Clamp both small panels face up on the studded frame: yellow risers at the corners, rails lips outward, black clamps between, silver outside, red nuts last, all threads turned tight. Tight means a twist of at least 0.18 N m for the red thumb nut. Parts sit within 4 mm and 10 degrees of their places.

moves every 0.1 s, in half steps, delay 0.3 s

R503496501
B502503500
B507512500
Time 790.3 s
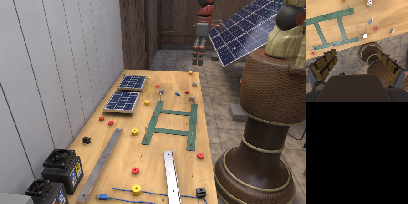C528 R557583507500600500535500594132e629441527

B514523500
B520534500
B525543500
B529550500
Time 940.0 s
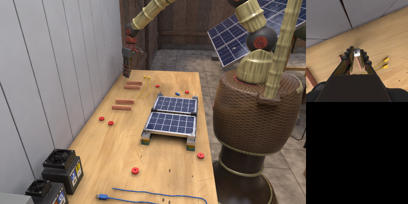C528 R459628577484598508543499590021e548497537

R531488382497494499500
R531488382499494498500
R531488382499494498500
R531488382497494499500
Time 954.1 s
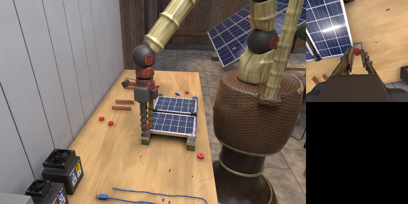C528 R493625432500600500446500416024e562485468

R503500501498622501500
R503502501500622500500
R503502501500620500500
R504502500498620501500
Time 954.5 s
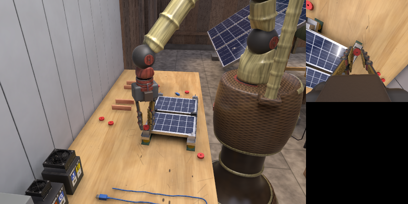C528 R493625432500600500401500488024e561485468

R503502498500622500500
R502502499500622500500
R502502499500620500500
R502502499501620502500
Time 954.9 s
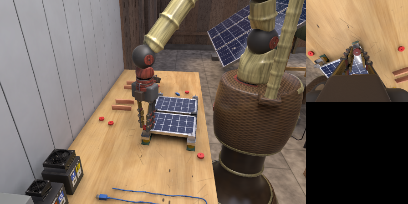C528 R493625432500600500428500569024e561485468

R502502499501622502500
R502502499501622502500
R502502499501620502500
R502502499501620502500
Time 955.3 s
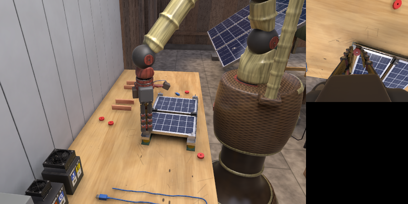C528 R493625432501600500496500600024e561485468

R502502499500622500500
R502502499500622500500
R500502500500620500500
R500502500500620500500
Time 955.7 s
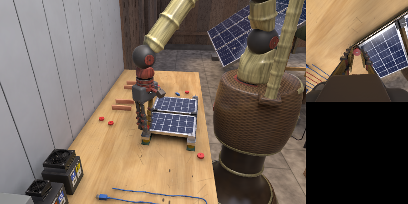C528 R493625432500600500582500557024e561485468

R501502502500622500500
R501502502500618500510
R501502502500602500500
R503502501500578500500
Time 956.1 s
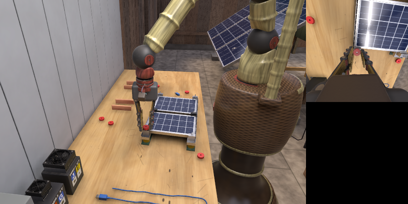C528 R493625432500600500596500473024e561485468

R503502501500546500500
hold
hold
hold
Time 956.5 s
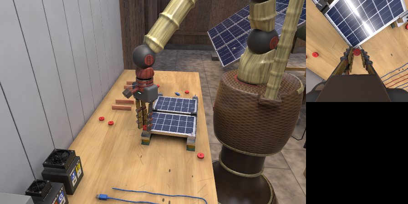C528 R493626432500600500566500425027e561485468

hold
hold
hold
R501496502500470500500
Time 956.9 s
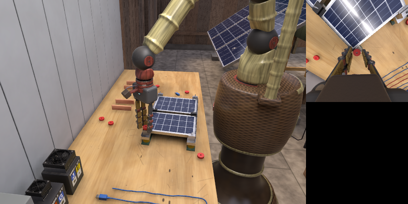C528 R493626432500600500565500424035e561485468

R501496502500438500500
R503496501500410500500
R503496501500392500500
R503496501500382500500
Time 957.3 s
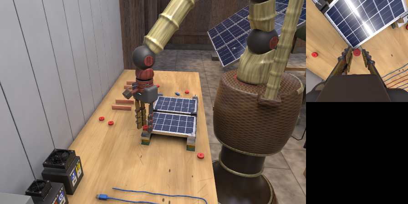C528 R493626432500600500580500440035e561485468

R503496501500380500500
R503496501500380500500
R504494502500380500500
R504496502500380500500
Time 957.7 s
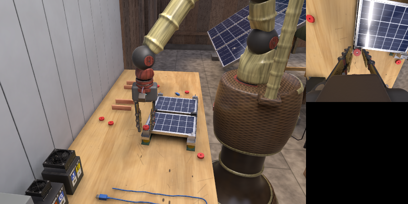C528 R493626432500600500598500520035e561485468

R503496501500382500500
R503496501500382500500
R501496502500380500500
R502496503500380500500
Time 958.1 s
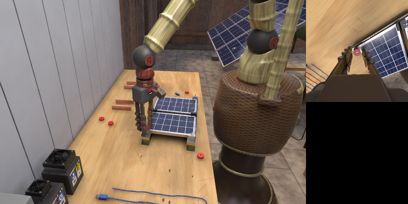C528 R493626432500600500547500588035e561485468

R501496502500380500500
R503496501500380500500
R503496501500380500500
R503496501500382500500
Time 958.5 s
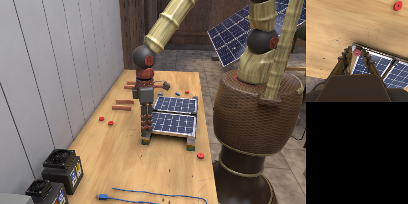C528 R493626432500600500472500596035e561485468

R501496502500382500500
R501496502500380500500
R503496501500380500500
R503496501500380500500
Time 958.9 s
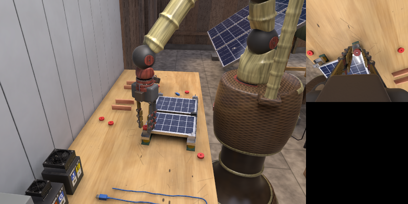C528 R493626432500600500404500529035e561485468

R503496501500380500500
R503496501500380500500
R503496501500380500500
R503496501498380501500
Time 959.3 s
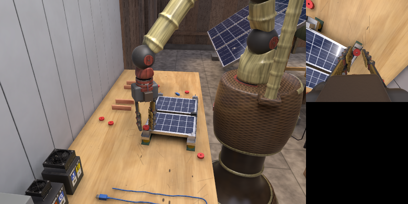C528 R493626432501600500417501444035e560485468

R503496501498384501479
R503494501500400500500
R503494501500428500500
R503496501500486500500
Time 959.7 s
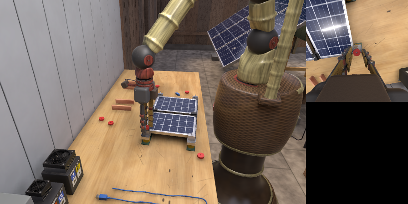C528 R493626432500600500479500402035e560485468

R503496501498544501500
R503496501501586502500
R502496499500610500500
R502496499500620500500
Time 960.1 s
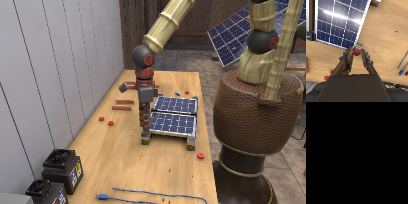C528 R493625432500600500505500400025e561484468

R502496499500622500500
R502496499498620501500
R502496499500620500500
R502496499500620500500
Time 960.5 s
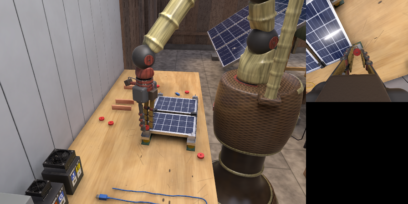C528 R493625432500600500437500422024e561484468

R500496500500620500500
R500496500500620500500
R500496500500620500500
R500496500500620500500
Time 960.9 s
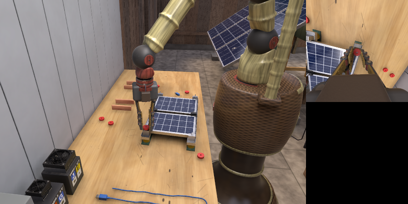C528 R493625432500600500401500510024e560484468

R501496502500620500500
R501496502500620500500
R501496502500620500500
R501496502500620500500
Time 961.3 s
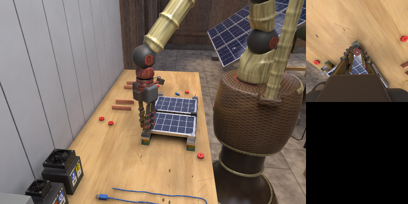C528 R493626432500600500436500577024e560484468

R503496501500620500500
R503496501500620500500
R503496501500620500500
R503496501500620500500
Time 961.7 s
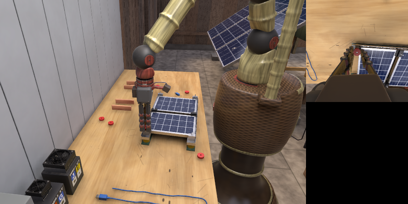C528 R493626432500600500519500598024e560484468

R503496501500620500500
R503496501500620500500
R503498501500620500500
R503498501500620500500
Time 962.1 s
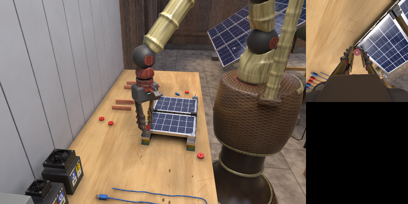C528 R493626432500600500588500547024e560484468

R503498501500616500511
R503498501500600500500
R503498501500578500500
R504496500500544500500
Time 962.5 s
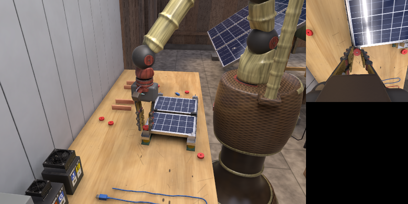C528 R493626432500600500592500462024e560484468

R504496500500516500500
hold
R501496502
hold
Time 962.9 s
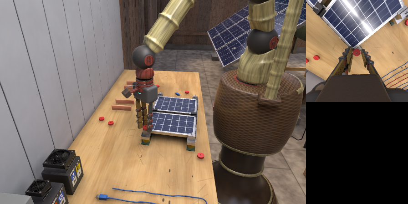C528 R493626432500600500565500424034e560484468

hold
hold
R503496501500470500500
R504496502500438500500
R504496502500410500500
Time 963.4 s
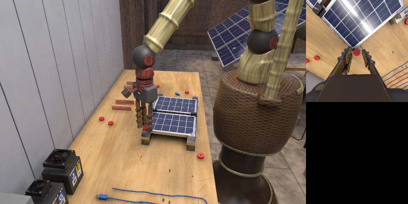C528 R493626432500600500565500424035e560484468

R503496501500392500500
R503496501498382501500
R501496502498380501500
R502496503500380500500
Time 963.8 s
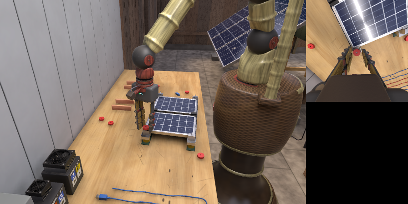C528 R493626432501600500589500455035e560484468

R501496502500380500500
R503496501500380500500
R501496502500380500500
R501496502500380500500
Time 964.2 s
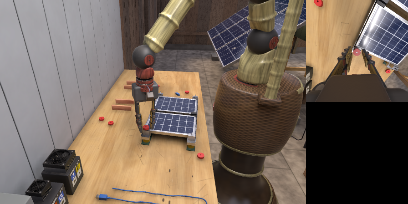C528 R493626432500600500592500540035e560484468

R501496502500380500500
R503496501500380500500
R503496501500380500500
R503496501498382501500
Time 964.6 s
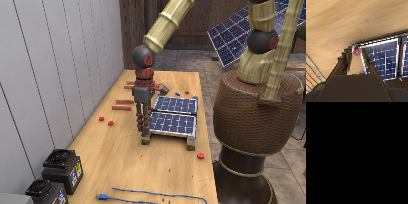C528 R493626432500600500516500599035e560484468

R501496502498382501500
R501496502500380500500
R500496500500380500500
R502496499500380500500
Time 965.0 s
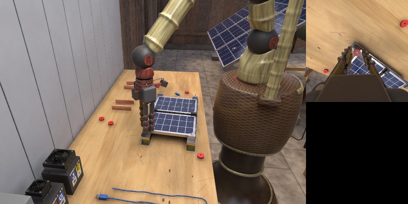C528 R493626432500600500434500575035e560484468

R503496501501380502500
R503496501501380502500
R504496500500380500500
R503496501500380500500
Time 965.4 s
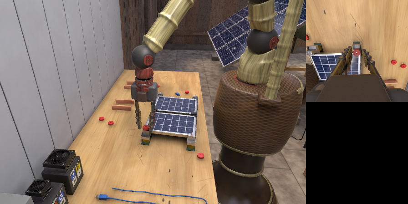C528 R492626432500600500400500497035e560484468

R503496501500380500500
R503496501500380500500
R503496501500384500479
R503496501500400500500
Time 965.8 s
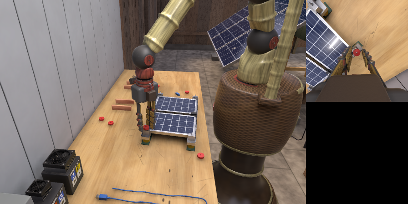C528 R493626432500600500431500428035e560484467

R503496501500428500500
R503496501500486500500
R503496501498544501500
R503496501498586501500
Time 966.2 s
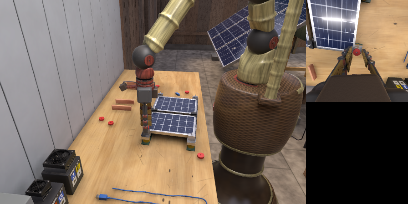C528 R493625432500600501513501401035e560484467

R503496501500610500500
R503496501500620500500
R503496501498622501500
R503496501498620501500
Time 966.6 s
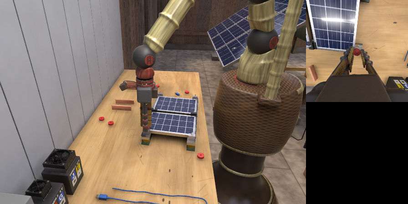C528 R493625432500600500476500403025e560484467

R503496501500620500500
R503496501498620501500
R503496501498620501500
R503496501498620501500
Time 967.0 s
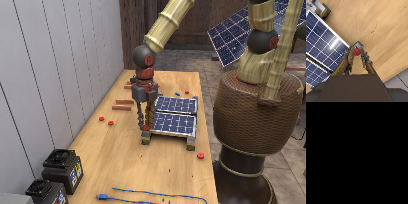C528 R493626432500600501410500457024e560484467

R503496501498620501500
R503496501498620501500
R503496501500620500500
R503496501500620500500
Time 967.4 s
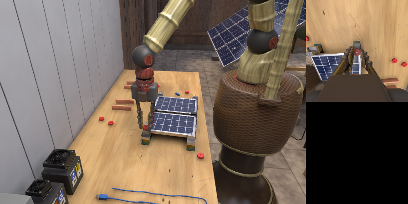C528 R493626432500600500405500532024e560484468

R503496501501620502500
R503496501501620502500
R503496501501620502500
R503496501501620502500
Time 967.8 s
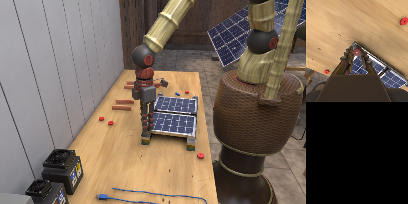C528 R493626432501600500465500594024e560484468

R503496501500620500500
R503496501500620500500
R503496501500620500500
R503496501500620500500
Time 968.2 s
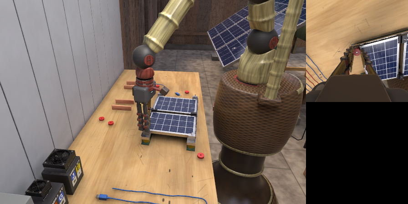C528 R493626432500600500560500580024e560483468

R503496501500620500500
R503496501500620500500
R503496501500616500500
R503496501500600500500
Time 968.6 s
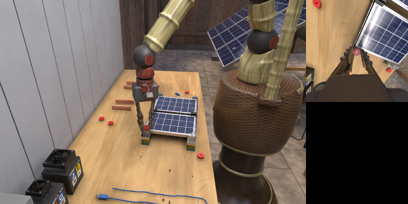C528 R493626432500600500600500505024e560483468

R503496501500578500500
R503496501500544500500
R503496501500516500500
hold
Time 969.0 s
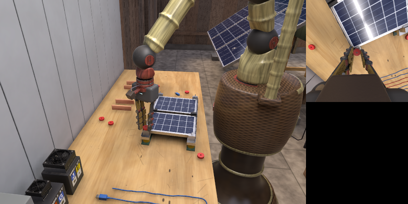C528 R493626432500600500574500433024e560483468

hold
R503496501500500500511
hold
hold
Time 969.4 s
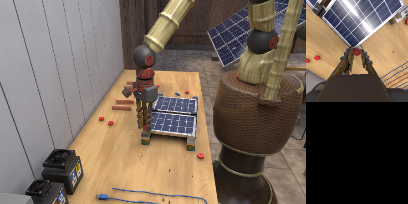C528 R493626432500600500564500423024e560483468

hold
hold
hold
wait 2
R503496501500494500500
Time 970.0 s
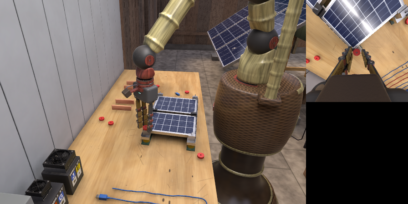C528 R493626432500600500564500424035e560483467

R503496501500470500500
R503496501500440500500
R501496502500412500500
R501496502500392500500
